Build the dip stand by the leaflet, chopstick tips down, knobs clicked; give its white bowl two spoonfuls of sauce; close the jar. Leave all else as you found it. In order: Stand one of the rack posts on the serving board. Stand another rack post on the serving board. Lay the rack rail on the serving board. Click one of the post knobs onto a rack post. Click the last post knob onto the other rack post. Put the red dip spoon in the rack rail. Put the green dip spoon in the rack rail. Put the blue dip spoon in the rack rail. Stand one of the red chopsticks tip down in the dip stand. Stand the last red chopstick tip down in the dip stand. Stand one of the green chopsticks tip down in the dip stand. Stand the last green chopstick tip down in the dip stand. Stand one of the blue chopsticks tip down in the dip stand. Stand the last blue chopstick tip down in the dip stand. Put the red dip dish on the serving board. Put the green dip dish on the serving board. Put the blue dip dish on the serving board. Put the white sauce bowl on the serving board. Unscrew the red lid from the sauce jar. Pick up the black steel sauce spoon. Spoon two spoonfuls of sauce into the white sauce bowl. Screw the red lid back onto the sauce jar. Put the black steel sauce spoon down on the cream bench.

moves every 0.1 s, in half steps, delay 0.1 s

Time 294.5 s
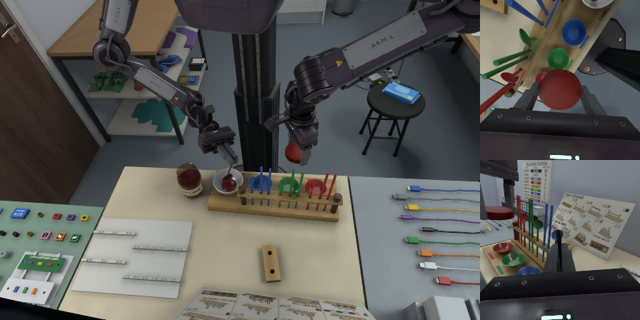C550 R486665388553508415419476447005e398608456 L533662390500600500470500595071e597556380

R499444503507490507500
R498434504512482514500
R493430504515478519500e425416470
R489434505519476521500
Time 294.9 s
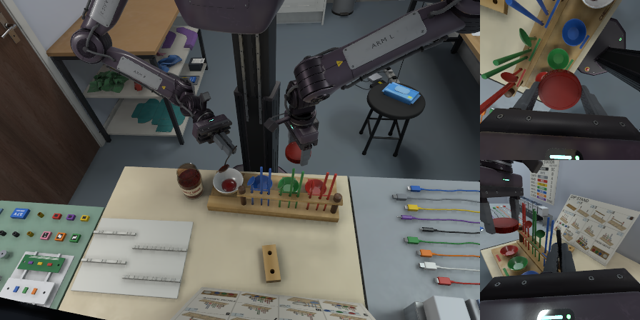C550 R486652388559517421425474439005e388599453 L533662390500600500470500595071e597556380

R474450505520478523500e433410504
R459466503518480524500e439414521
R441484501519482526500
R426498497520482527500
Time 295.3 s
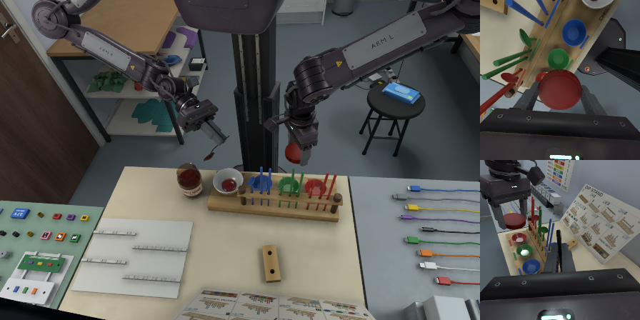C550 R479643388565539435441472424005e373579453 L533662390500600500470500595071e597556380

R419504494520484527500
R415508491520484527500
R413508493522486529500
R412508494520486530500e490444499
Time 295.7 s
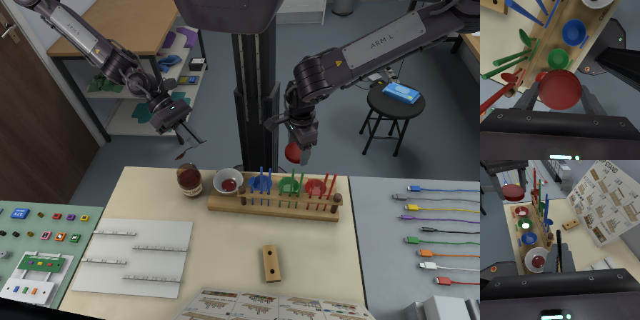C550 R461644386562561450457473414005e366563457 L532662390500600500470500595071e597556380

R413508495520486530500
R415512494522486529500
R416522493522486529500
R422534494522486529500
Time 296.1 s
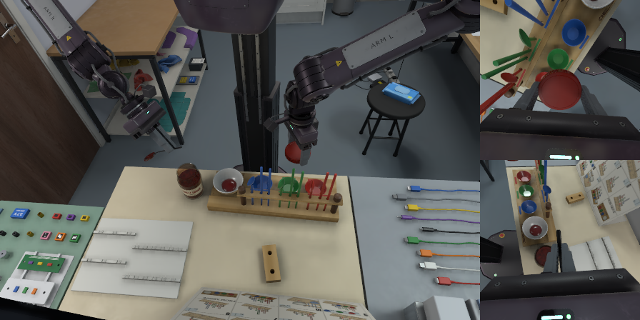C550 R443646385551579467472479406005e364552457 L532662390500600500470500595071e597556380

R433556497522488529500
R443576497520490530500e524504424
R457592500517492529500e531516420
R472602502515494526500e536544428
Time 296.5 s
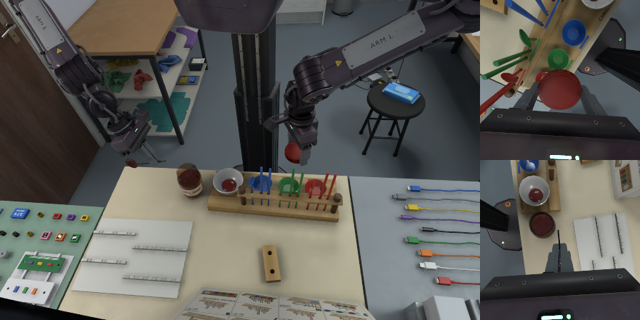C550 R429660384534593484484489402002e367551446 L532662390500600500470500595071e597556380

R484608506512496521500e538560441
R492606506510496519500e544562444
R493602504509496518500e552560444
R495596503508498516500
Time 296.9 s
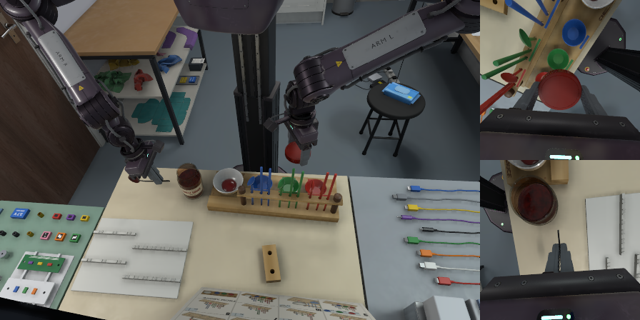C550 R425683385520598495489497401002e375562432 L532662390500600500470500595071e597556380

R495580503505498511500e542560477
R498564504502498506500e532554493
R498550504
R498542504
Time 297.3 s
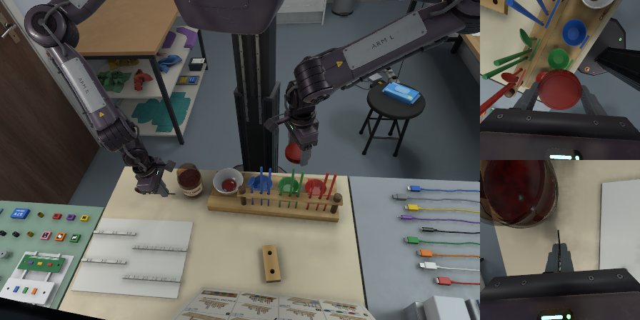C550 R425701385513599499491500400002e384574426 L533662390500600500470500595071e597556380

R499530503
R499518503
R499510503
hold
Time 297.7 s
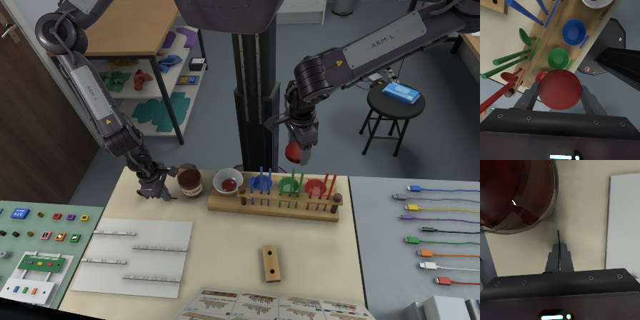C550 R425706385512599498491499400002e388579425 L533662390500600500470500595071e597556380

R499504503
hold
R499504503500500500518
hold
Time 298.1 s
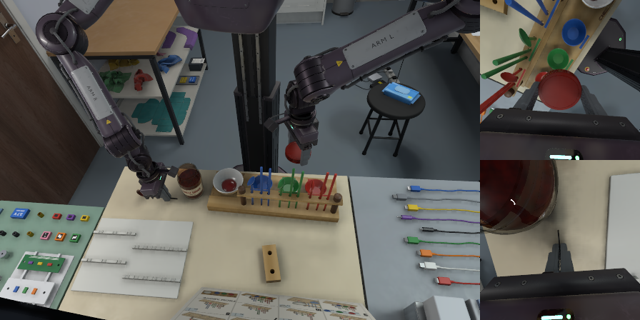C550 R425706385512599498491499400002e388579425 L533662390500600500470500595071e597556380

hold
hold
hold
hold
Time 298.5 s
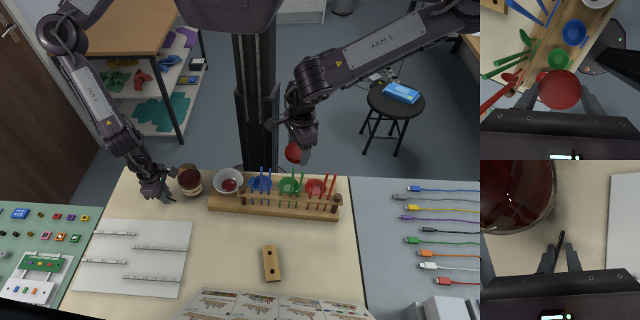C550 R424707385512599498491499400020e388579425 L532662390500600500470500595071e597556380

hold
hold
hold
R498480504 L478500503500498500500
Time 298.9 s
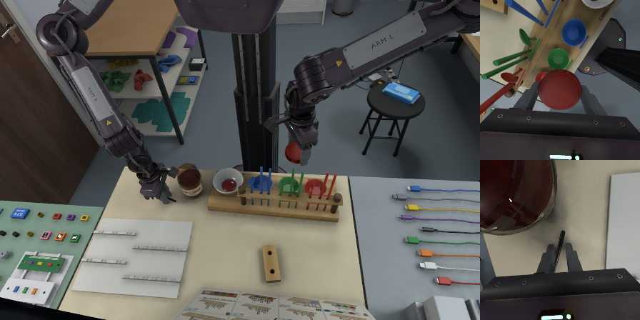C550 R424707385512599498491499400020e388579425 L533662390500600500470500595071e597556380

R496460505499500498500 L453502502500496500500
R481452503495494496500 L427502503500492500500
R463456505490488492540 L407502504500488500500e397530432
R446466509485480488540 L395502508500488500500e380530435
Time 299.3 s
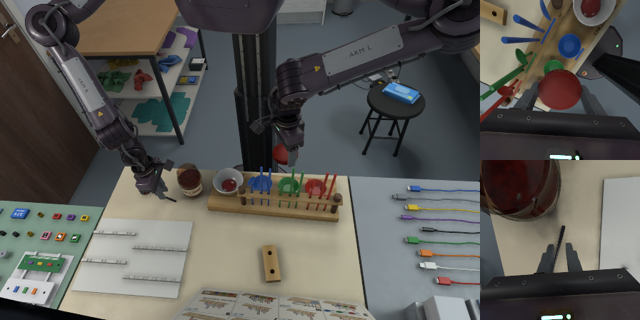C550 R422699385514599496494497400020e384575428 L521663390500600500466500594071e588560372

R434478513482474488540e455478559 L391502505500488500500e380530450
R430482513480470487540 L392504507500488500500e383530465
R432484514478470486540 L393504506500486500500e386526477
R434482513478472486540 L395502505498486501500e391522488
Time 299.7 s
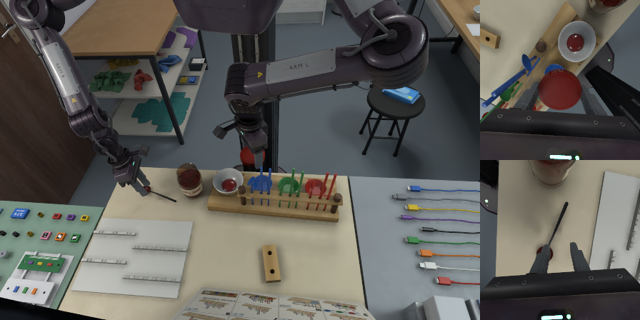C550 R407694387525596486513483402043e373569440 L497664390500600500457500590071e561567361

R437482513478472488540e479490545 L394502503498488501500e395520498
R442482514477470491535e485498546 L394504503501488502500e398518505
R449482514477470491500 L395504505501486502500e396502509
R456482517476472492500 L397504504498486501500e393488513
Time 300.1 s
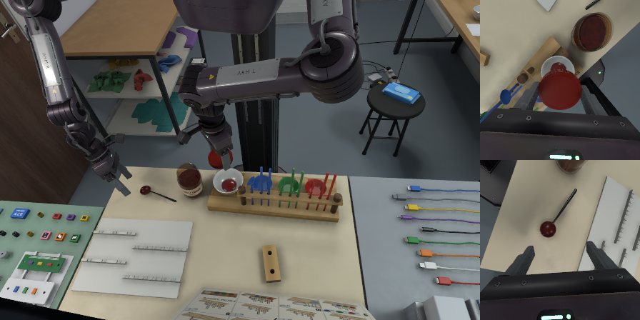C550 R394690390537590478532465412099e368566451 L473665391500600501448500585071e538571360

R465482516472474494500 L398504503498488501500e400494523
R473482520472476497500e493502536 L406506503499490503500
R483482521473476499500e494504535 L423512503501490502500
R490482521471476500500 L455520501
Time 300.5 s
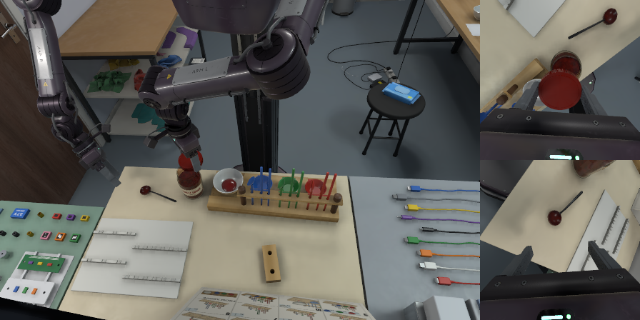C550 R385687394546583468546447428099e366564458 L451667391500600500440500580071e516571364

R497482521468478502500 L486526500498498501500
R505484523468480502500 L503518501
R510484522469480504500
R510484522467480505500
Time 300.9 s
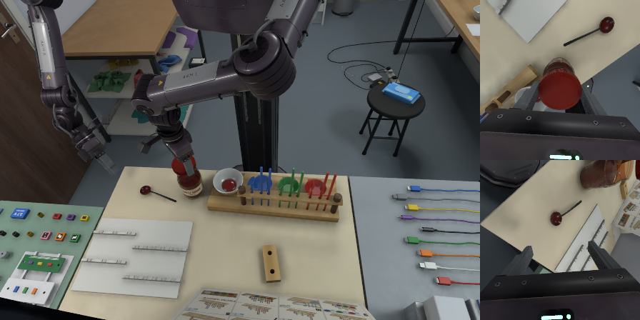C550 R385683398551575458557434452099e365564466 L446671391500600500439500579071e511573368

R509484525467482505500 L503500501
R511484524467482505500
R514486522467480505500
R520486520468482507500
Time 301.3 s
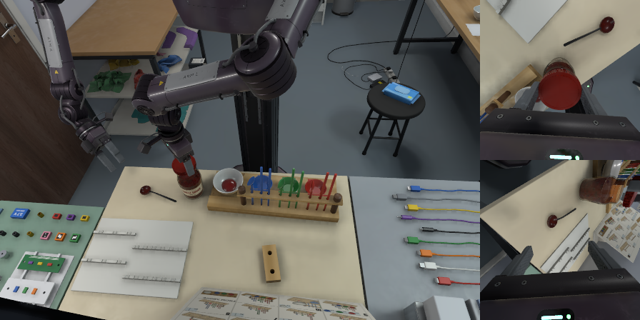C550 R386681403554567449565428475099e365564472 L446671391500600500439500579071e511573368

R524486518467482508500 L503498501
R528488517468482509500
R533492514468484509500
R538494511466486510500
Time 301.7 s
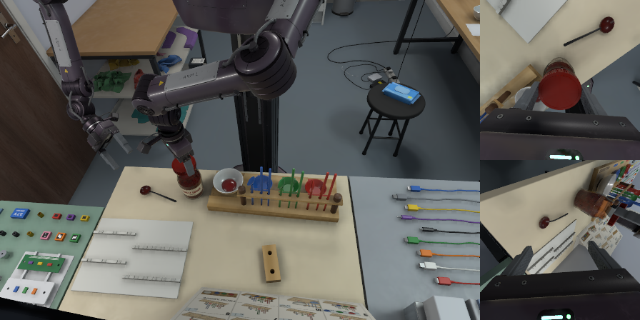C550 R392678407559555441571430506099e365565476 L446671391500600500439500579071e511573368

R542494508466486513500
R545494506467488515500
R549498506468488514500
R554500502467490515500
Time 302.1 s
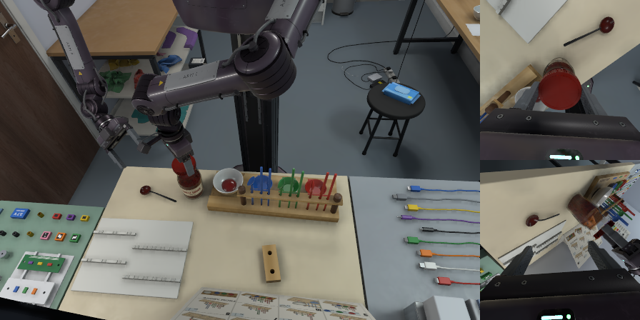C550 R401677408560545434576442530099e366569476 L446671391500600500439500579071e511573368

R559500499468492517500
R563502497468492517500
R563504497467492519500
R564504496467492519500
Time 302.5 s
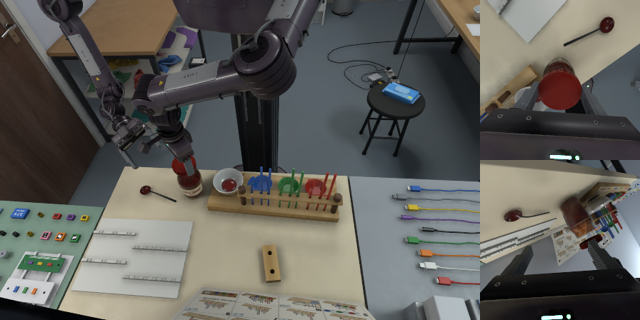C550 R413678408560536428579462548099e369576474 L446671391500600500439500579071e511573368

R567504496469492518500
R567502496468492517500
R564504496468494517500
R558514493474494515500
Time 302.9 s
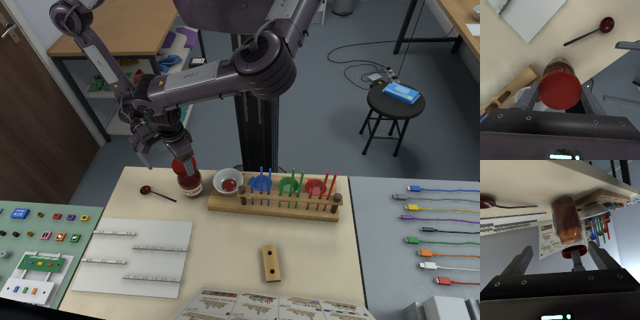C550 R427679407560526424580486559099e374585471 L446671391500600500439500579071e511573368

R550524488480496513500
R533526485488498508500
R518524488
R508514494
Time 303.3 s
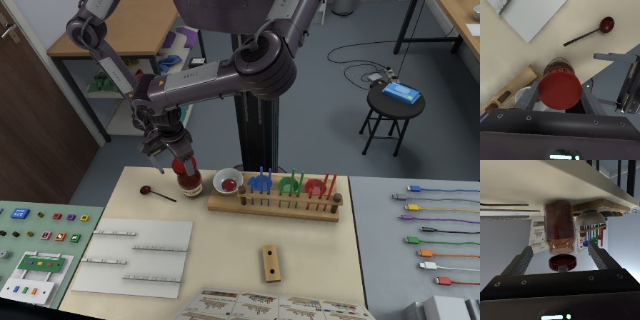C550 R436684404560521423579500562099e381595469 L447671391500600500439500579071e510573368

hold
hold
hold
hold
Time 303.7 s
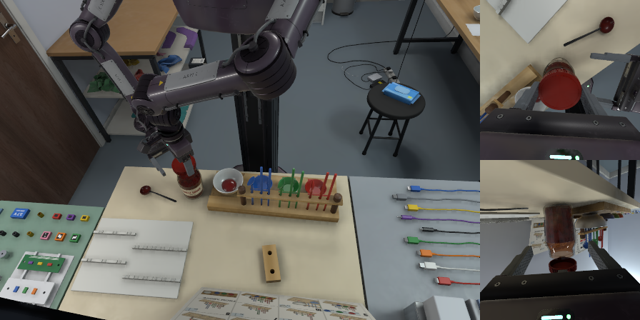C550 R437686404560521423579500562099e383597468 L446671391500600500439500579071e510573368

hold
R504498499 L506498501
hold
hold
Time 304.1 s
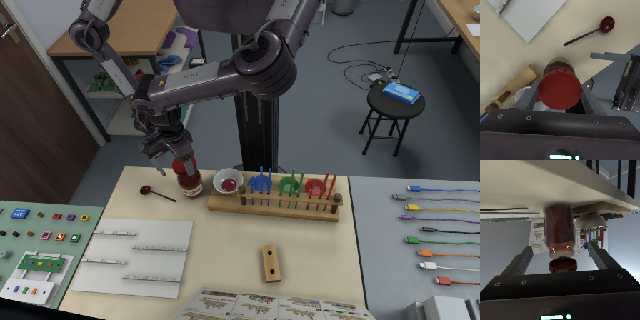C550 R437685403560521423579500562099e383597468 L447671391500600500439500579071e511573368

hold
R514506488 L503506501
R526516473 L503516501
R534524461 L503518501
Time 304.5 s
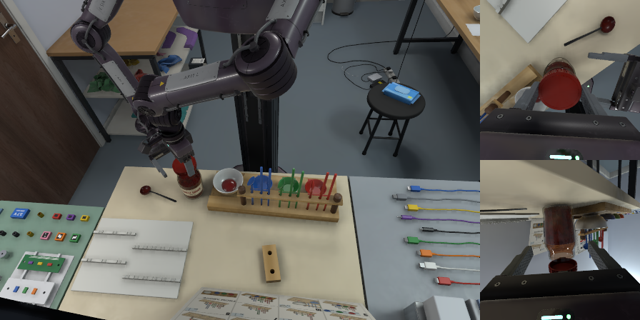C550 R439687401561520423579500562099e383598467 L447672391500600500439500579071e511574368

R538528456 L504514502
R537526458 L504508502
R533524463
R524516472
